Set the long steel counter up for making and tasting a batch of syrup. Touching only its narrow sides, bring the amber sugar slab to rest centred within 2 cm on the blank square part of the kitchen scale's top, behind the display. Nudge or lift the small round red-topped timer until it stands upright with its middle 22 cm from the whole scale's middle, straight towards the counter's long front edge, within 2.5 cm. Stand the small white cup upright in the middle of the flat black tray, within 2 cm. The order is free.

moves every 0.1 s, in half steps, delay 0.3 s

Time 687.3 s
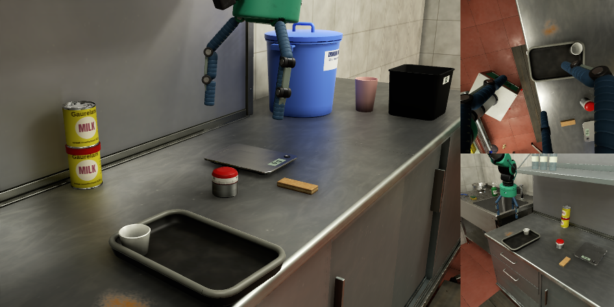C519 R508547445489599491401490510128e622406427

hold
R493506502
R479518507501502502496
R461534512503504505500
R446546516504504507493
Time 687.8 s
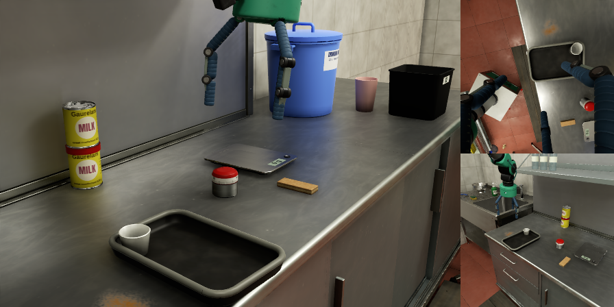C519 R508547445489599491401490510128e622406427

R434556521506504508500
R425564525507506510497
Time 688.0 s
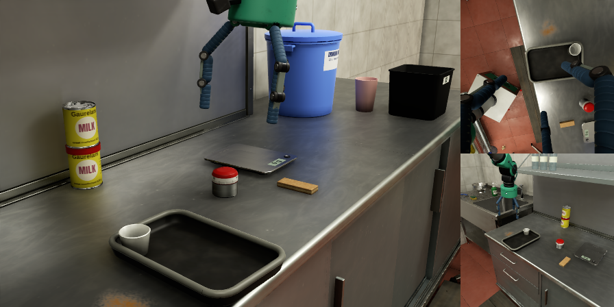C519 R505549446488599491401489511127e620407427

R420566525507506510500
R420566525507506510497
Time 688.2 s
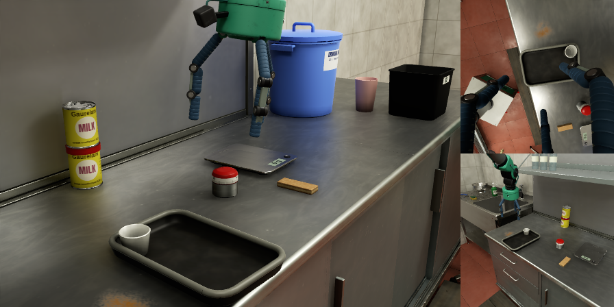C519 R497556448485599494402486513121e612413429

R420568527507506512500
R420568525507506512497
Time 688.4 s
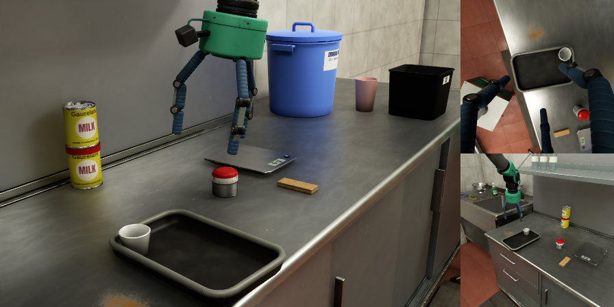C519 R491561450483598496402483514118e609416429

R420566525507506512500
R418566525507506512500
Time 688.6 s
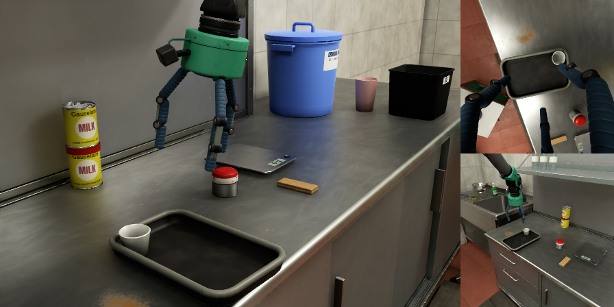C519 R483569453480598498403480516115e602422431

R425562525507504512497
R433556523507504512500
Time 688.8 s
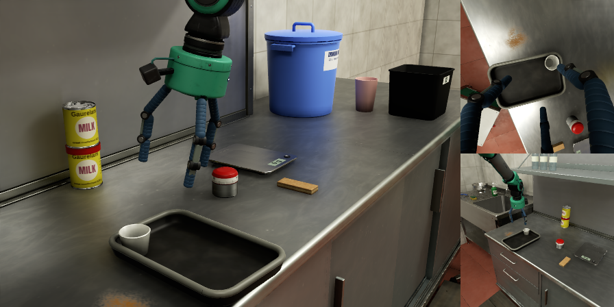C519 R474576455477597501404477517112e595429432

R448542516506504510500
R463528513504504509500
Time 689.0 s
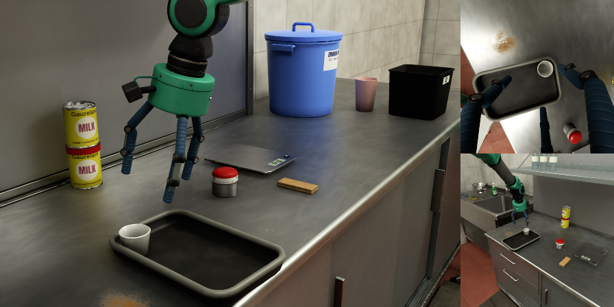C519 R464584459473596504406473519109e586439434

R479516509
R491506504
